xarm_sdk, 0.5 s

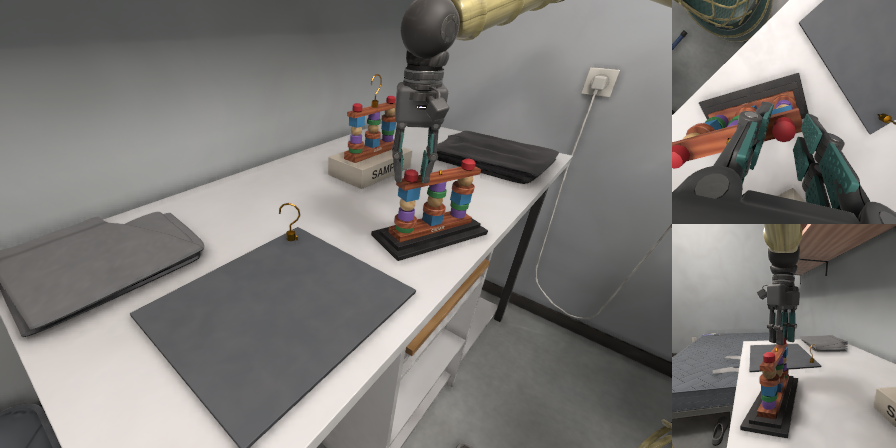R 640 -207 947, -1 0 -100, 92 38 -1, 37. Camera 457 412 1204, 41 -75 -52, -87 -49 1
arm.set_servo_cartesian([639.9, -206.6, 947.4, -179.5, -0.1, 112.5])
arm.set_gripper_position(280)

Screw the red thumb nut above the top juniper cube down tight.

arm.set_servo_cartesian([640.0, -206.9, 948.1, -179.5, -0.1, 112.5])
arm.set_gripper_position(91)
